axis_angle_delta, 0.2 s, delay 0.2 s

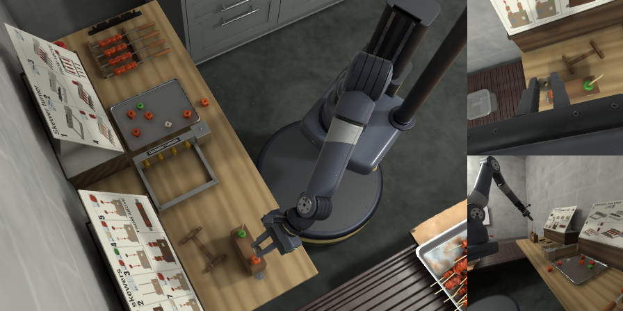R 608 58 248, 61 -26 -75, -39 -92 0, 20. Base. Camera 904 178 1621, -31 -23 -92, -62 78 2

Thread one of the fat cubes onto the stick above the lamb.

position: 0.0 0.0 -3.7; rotation: -0.04 -0.86 0.51 0.1; gripper: 1.4
base: 0.0 0.0 0.0
